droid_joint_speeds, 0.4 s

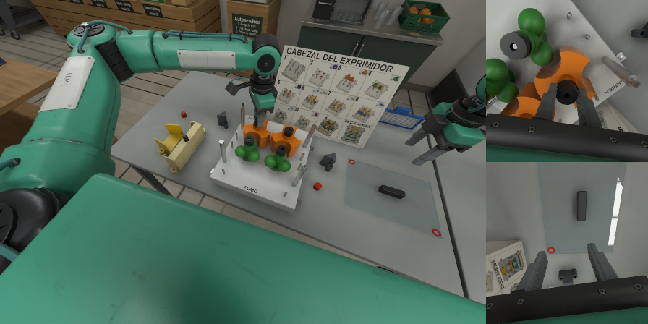R joints 113 62 -112 109 -80 85 -50, 541 -347 1000, -1 0 -100, -100 -9 1, 59. L joints 95 34 -93 106 93 -89 -166, 550 109 972, 0 0 -100, 85 52 0, 29. Torso joints 604. Base. Camera 121 21 1381, 51 17 -84, 32 -95 0

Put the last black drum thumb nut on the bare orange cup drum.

[0.00, 0.00, 0.00, 0.00, 0.00, 0.00, 0.00, 0.46, 0.00, 0.00, 0.00, 0.01, 0.00, 0.00, 0.19, 0.63, 0.000, 0.000, 0.000, 0.000]
